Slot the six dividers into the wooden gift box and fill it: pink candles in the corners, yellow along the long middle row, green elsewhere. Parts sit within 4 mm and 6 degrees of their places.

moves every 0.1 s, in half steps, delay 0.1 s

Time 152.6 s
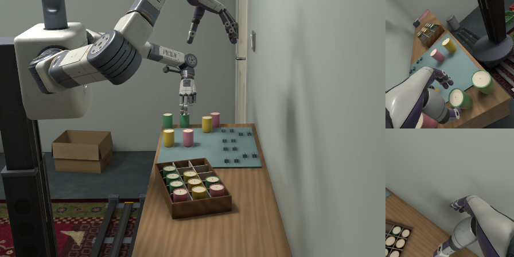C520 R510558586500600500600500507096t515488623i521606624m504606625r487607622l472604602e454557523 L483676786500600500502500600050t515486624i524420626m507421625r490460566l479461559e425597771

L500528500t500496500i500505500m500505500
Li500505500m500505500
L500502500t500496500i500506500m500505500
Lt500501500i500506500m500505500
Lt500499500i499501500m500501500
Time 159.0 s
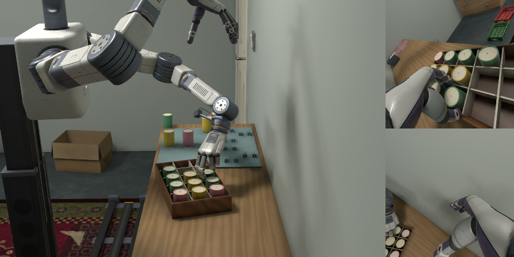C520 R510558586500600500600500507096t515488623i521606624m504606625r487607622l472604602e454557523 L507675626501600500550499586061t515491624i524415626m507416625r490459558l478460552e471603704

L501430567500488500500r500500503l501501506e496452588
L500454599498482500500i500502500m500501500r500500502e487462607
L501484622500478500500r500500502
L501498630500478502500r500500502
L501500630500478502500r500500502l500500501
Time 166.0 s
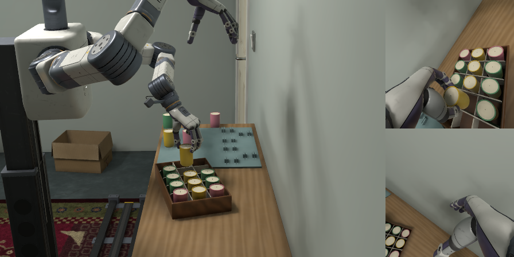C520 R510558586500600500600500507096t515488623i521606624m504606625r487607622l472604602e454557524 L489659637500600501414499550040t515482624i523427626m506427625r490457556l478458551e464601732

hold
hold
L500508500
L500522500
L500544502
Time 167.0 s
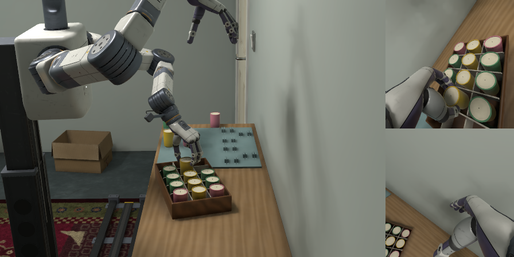C520 R510558586500600500600500507096t515488623i521606624m504606625r487607622l472604602e454557524 L489674637501600500414501550040t515482624i523427626m506427625r490457556l478458551e461610731

L500518500
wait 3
L500502500t501493499i500504499m500503499
Lt500501500i500501500m500501500
Lt500502500i500498500m500498500
L498498500t500504500i500496500m500496500
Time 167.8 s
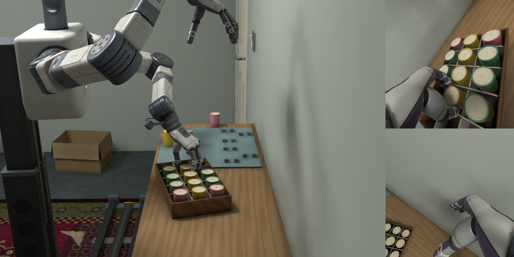C520 R510558586500600500600500507096t515488623i521606624m504606625r487607622l472604602e454557523 L489678637501600500414501550042t514484624i524426626m506427625r490457556l478458551e460611731

L498486500t500509500i500488500m500489500r500501502l500501501
L499468504500498500500t500508500m500489500r500504504l501502505
L502450525500492500500t500504500i500494500m500493500r500501505l500501504
L500442553500486500500m500498500r500501503l501502504e491462545
L499458585500476500500r500499504l500501504e473468567
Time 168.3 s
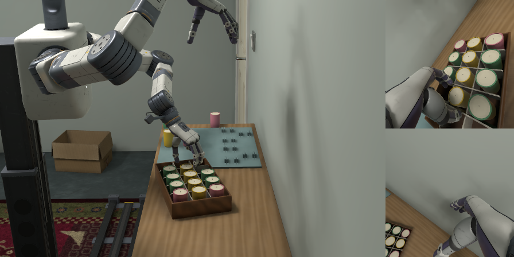C520 R510558586500600500600500507096t515488623i521606624m504606625r487607622l472604602e454557523 L489670641501600500411501547060t514491624i524415626m506415625r490459560l478460555e460607735

L499478607500470500500l501501504e457478578
L499496619500466500500r500499503l500499503e442488584
L499500621500466500500r500500502l501500502e436488583
L499502621500466502500l500500501e433484576
L499502621502466502500r500501501
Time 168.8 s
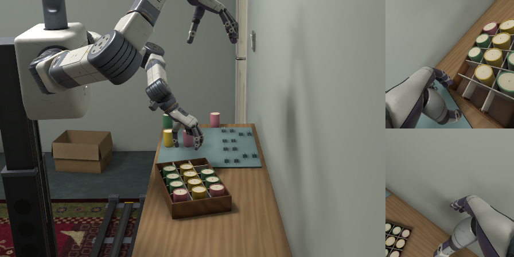C520 R510558586500600500600500507096t515488623i521606624m504606625r487607622l472604602e454557524 L489667668501600499403501522060t514490624i524416626m506416625r490459565l479461559e447603754

L499500621502466500500r500501501
L499500621502466500500
L498500623500466500500e424474557
L500500624500466500500r500500501e422470554
L499502619500466500500e426474545
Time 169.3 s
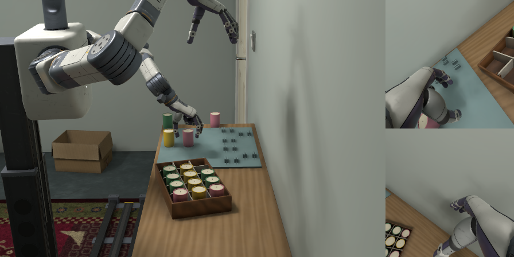C520 R510558586500600500600500507096t515488623i521606624m504606625r487607622l472604602e454557523 L488667696501600500400501495060t514490624i524416626m506416625r490460566l478461560e429598769

L499504617500466500500e429476537
L498510613500468500500e436476530
L499514605500470500500
L499516581502478500500
L501514555502484500500
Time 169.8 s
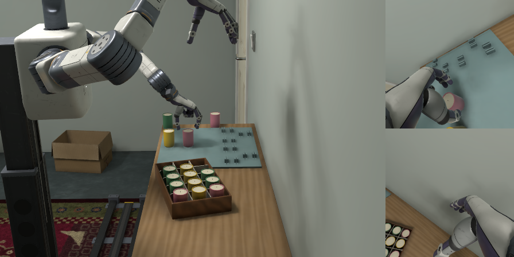C520 R510558586500600500600500507096t515488623i521606624m504606625r487607622l472604602e454557523 L488670721501600500404500470060t514490624i524416626m506416625r490460566l478461560e415593776

L502510527
L500506510500496500500
hold
hold
hold
L500512500t501495500i500504500m500505500
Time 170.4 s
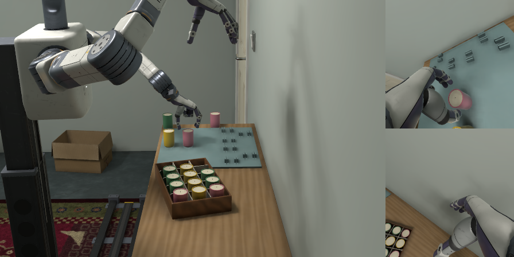C520 R510558586500600500600500507096t515488623i521606624m504606625r487607622l472604602e454557523 L488671725501600500406500467060t514490624i524416626m506416625r490460566l478461560e413593776

L500524502
L500534502t500495500i500504500m500505500
L500530502t500496500i500505500m500505500
L500522502t500496500i500505500m500505500
Lt500496500i500505500m500505500
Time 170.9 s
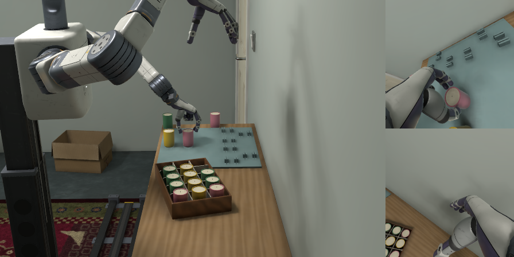C520 R510558586500600500600500507096t515488623i521606624m504606625r487607622l472604602e454557523 L488677725500600500406500467048t515485624i524422626m506422625r490460566l478461560e414595776

L500502500t500496500i500506500m500505500
Lt500501500i500506500m500505500
Lt500499500i500502500m500501500
L500498500t500494499i500503499m500502499r500500499l500500499
L500486500t501487499i499504499m500503499r500500497l501500497
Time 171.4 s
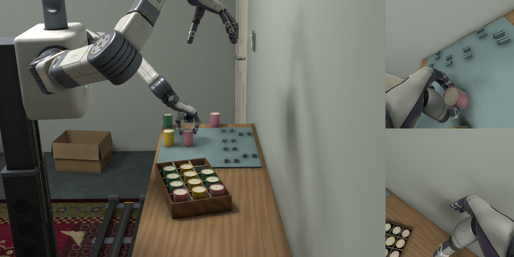C520 R510558586500600500600500507096t515488623i521606624m504606625r487607622l472604602e454557523 L488677725501600500406501467042t515484624i524427626m506427626r490460566l478461560e414595776

L498468498t501485498i499506499m500505498
L499436492500502500500i499506499r500500497l501499497
L495414479t501486497i499509498m500508498r500500497l501499497
L490410452500506500500r500500497
L481426426500510502500r500500497l500500498e530486493
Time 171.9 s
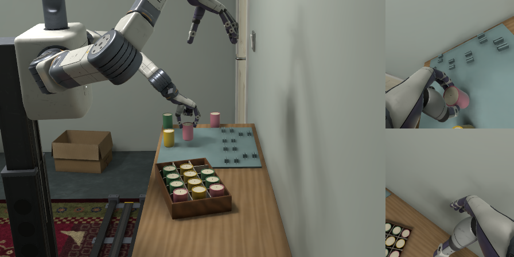C520 R510558586500600500600500507096t515488623i521606624m504606625r487607622l472604602e454557523 L488665723501600500405501468040t515481624i524427626m506427625r490460562l479460555e413592777

L477454401500514502500r500500497l500500498
L477478391500514502500
L476494383500514500500t501486498i499507499m500506499r500499497l500499498
L474498382500514500500e591532448
L472500382500514500500e592534442
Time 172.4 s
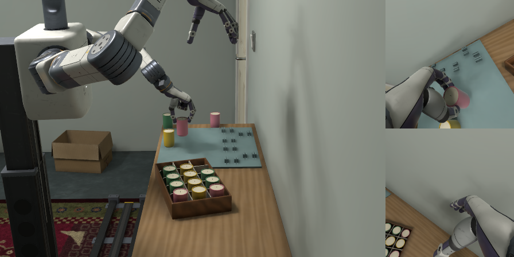C520 R510558586500600500600500507096t515488623i521606624m504606625r487607622l472604602e454557524 L482657700500600500403500478040t515482624i524427625m506428626r490459558l479460552e429596769

L474498384500516500500e592532432
L474500384500516500500m500507498r499499499l500499499e589536423
L474500384500516500500e587536415
L474500386500514502500e580538405
L474500386500514502500e575534401
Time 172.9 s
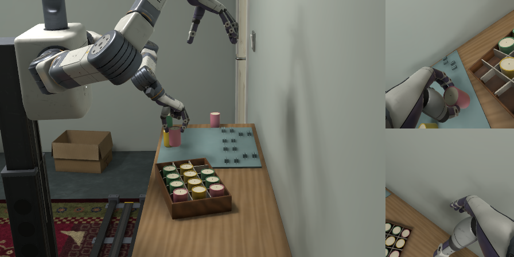C520 R510558586500600500600500507096t515488623i521606624m504606625r487607622l472604602e454557524 L476657673500600500401500490040t515482624i523427626m506428626r490458556l478458551e450604751

L475502393500514500500e565530399
L476506399500514500500e554528403
L482508420500510500500e537524423
L488506447498506500500e520516449
L494504475
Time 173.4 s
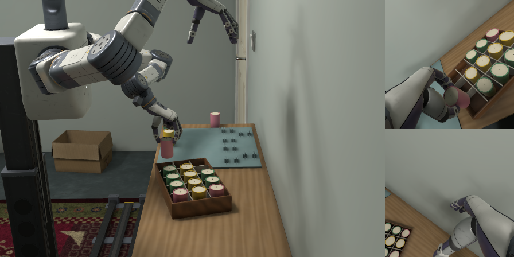C520 R510558586500600500600500507096t515488623i521606624m504606625r487607622l472604602e454557523 L471658650500600500400500500040t515482624i523427626m506428626r490458556l478458551e461610731

hold
hold
L500498500
hold
L500504500
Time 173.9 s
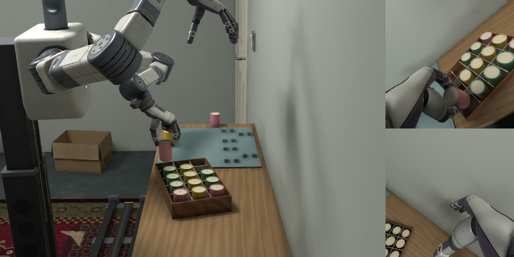C520 R510558586500600500600500507096t515488623i521606624m504606625r487607622l472604602e454557524 L470659648500600500400500500040t515482624i523427626m506428626r490458556l478458551e461610730

L500514500
L500534500502500500500
L500554500
L500570500e486528500
L500576502e484530501
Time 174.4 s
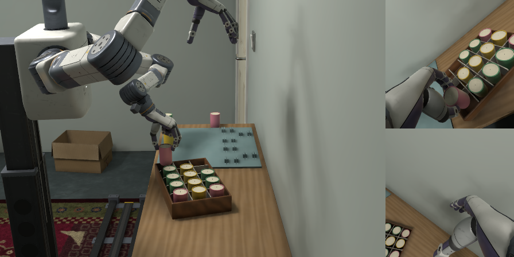C520 R510558586500600500600500507096t515488623i521606624m504606625r487607622l472604602e454557524 L470666648500600500400500501040t515482624i523427626m506428626r490458556l478458551e459615730

L500568502e486526500
L500550502e490520500
L500528500
hold
L498504500
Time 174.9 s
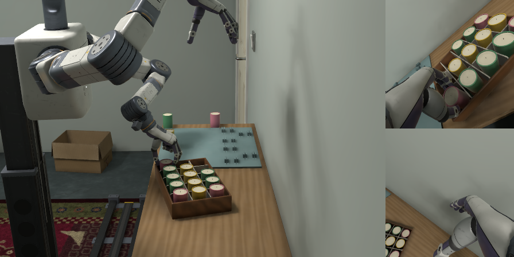C520 R510558586500600500600500507096t515488623i521606624m504606625r487607622l472604602e454557524 L471678648500600500400500501039t515482624i523427626m506428626r490458556l478458551e457619730

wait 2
Lt501493499i500504499m500503499
L500504500500502500500t501500500i500500501m500501500
Lt500502500i500498500m500498500
L500502500500500500500t500504500i500496500m500496500
L498488500t500510500i500489499m500488500r500501502l500501501
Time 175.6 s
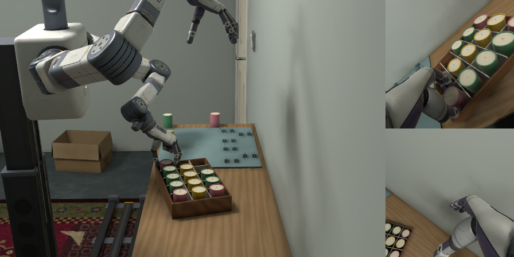C520 R510558586500600500600500507096t515488623i521606624m504606625r487607622l472604602e454557524 L471678648500600500400500501043t515484624i524425626m506426625r490458556l478458551e457619730

L499472504t500511500i500488499m500486500r500503503l501503503
L509448522500498500500t500506500i500492500m500491500r500501506l501502505
L517438547500496500500t500501500i500498500m500498500l500501503
L528450579500494500500t500498500i500501500m500502500r500500503l500500502e479446578
L532476602502494500500t500498500r500500502l500500502e460446597
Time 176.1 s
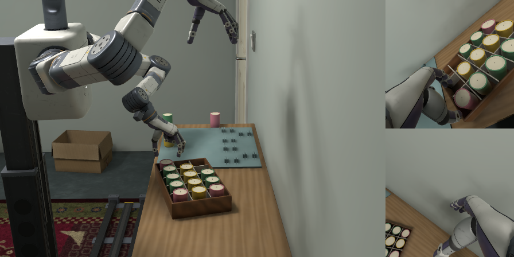C520 R510558586500600500600500507096t515488623i521606624m504606625r487607622l472604602e454557524 L473668655500600500400500499062t515492624i524415625m506415625r490460562l478461555e456612738

L538496615500492500500i500501500r500500502e441450606
L540500618500492500500r500500502e429456600
L540500616500492500500r500500502l501500502e427456592
L540498614500492500500r500500502e424456581
L540500616500492500500e422458573
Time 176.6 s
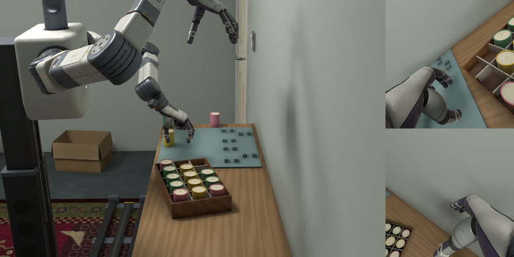C520 R510558586500600500600500507096t515488623i521606624m504606625r487607622l472604602e454557524 L482667682500600500400500493060t515491624i524416625m506416625r490460565l479461558e441601760

L542500618500490500500l500500501e423460563
L540500618500490500500l500500501e427462553
L540500616500490500500
L540498616500492500500
L540500616500492500500
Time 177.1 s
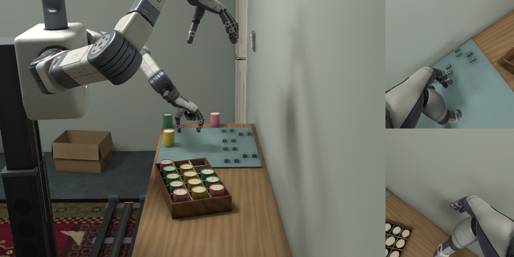C520 R510558586500600500600500507096t515488623i521606624m504606625r487607622l472604602e454557523 L492667709500600500401500485060t515491624i524416625m506416625r490460566l479461559e424593773

L540500618500492500500
L540500616500492500500
L542498616500492498500
L540498616500492498500e474480510
L540500616500492500500
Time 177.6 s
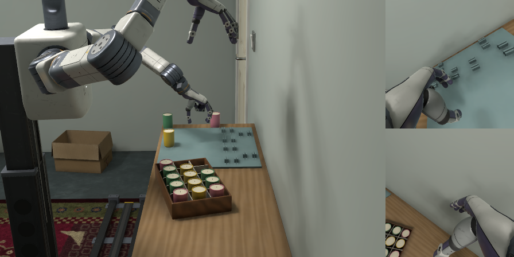C520 R510558586500600500600500507096t515488623i521606624m504606625r487607622l472604602e454557523 L501667736500600500402500479060t515491624i524416625m506416625r490460566l479461559e414589777

L540500618500490500500
L540500616500490500500
L540500618500490498500
L539502614500492498500
L539504612502492500500
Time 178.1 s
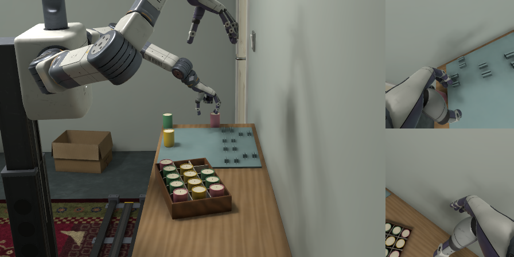C520 R510558586500600500600500507096t515488623i521606624m504606625r487607622l472604602e454557523 L510667764500600500404500472060t515491624i524416625m506416625r490460566l479461559e413587777

L538508605502492500500
L535512599500494500500e534504489
L526516577500494498500
L518514553
L508510526
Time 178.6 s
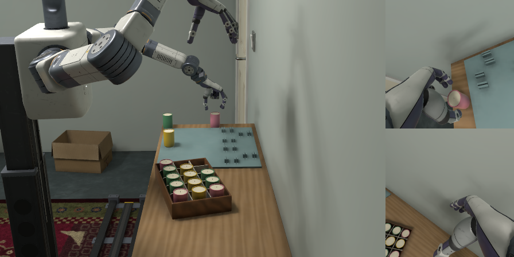C520 R510558586500600500600500507096t515488623i521606624m504606625r487607622l472604602e454557523 L518670784500600500405500467060t515491624i524416625m506416625r490460566l479461559e419588775

hold
hold
hold
L500518502t500495500i500505500m500505500
L498534502
